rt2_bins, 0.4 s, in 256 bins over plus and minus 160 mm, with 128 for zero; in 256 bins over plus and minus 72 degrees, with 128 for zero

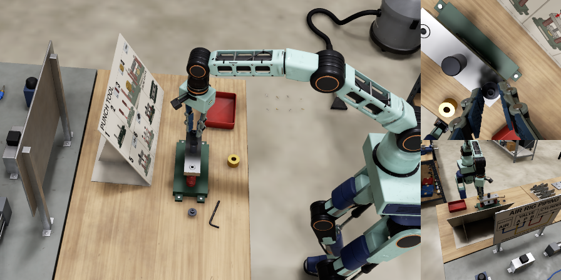R 676 -70 1044, -1 0 -100, 83 -56 -1, 25. Base. Camera 739 1086 2410, -6 -63 -77, -100 0 8

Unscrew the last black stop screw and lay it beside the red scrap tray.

0 128 128 127 127 128 97 211 128 128 128
